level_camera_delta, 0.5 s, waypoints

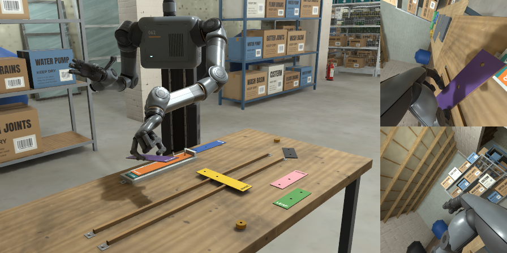R -410 161 1393, 32 -6 -95, -89 -36 -28, 96, tips 17 -13 122, 29 106 123, 6 107 125, -18 107 121. L -130 413 1045, 35 84 -41, 66 9 74, 26, tips 16 -17 108, 27 -76 110, 6 -44 64, -13 -42 57. Base. Camera 525, -1 28 96, 100 2 0

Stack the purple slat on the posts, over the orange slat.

R500500500 L500500572499564500485t503485496i499514495m500500501r500500501 B500500500
